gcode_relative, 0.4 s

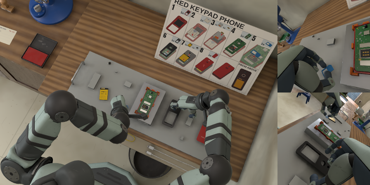R 502 -204 886, -22 -1 -97, 1 100 -1, 36, tips 13 6 94, 13 73 95, 5 36 62, -8 34 55. L 433 16 871, 10 -12 -99, -72 -69 1, 5, tips 15 -26 91, 15 -49 92, 6 -37 56, -8 -35 49. Base. Camera 118 -203 2201, 28 14 -95, 42 -91 -1

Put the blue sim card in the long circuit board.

T1 G91 G1 X0.0 Y0.0 Z0.0 A0.0 B0.0 C0.0 S36.2
T2 G91 G1 X14.7 Y-27.7 Z3.9 A1.6 B1.4 C-16.4 S0.0
